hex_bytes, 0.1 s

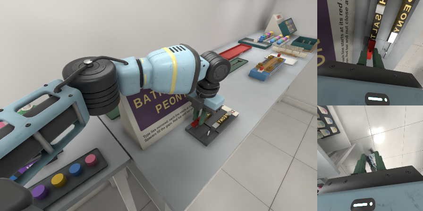R 437 260 -13, -1 100 1, 63 1 -77, 26. L 148 389 379, -1 100 -1, 66 0 -75, 16. Base. Head 21 40. Camera 1244, 0 65 76, 100 0 0

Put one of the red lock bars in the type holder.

800800800800800800C2A7FC803847800800800FF3800800800800800
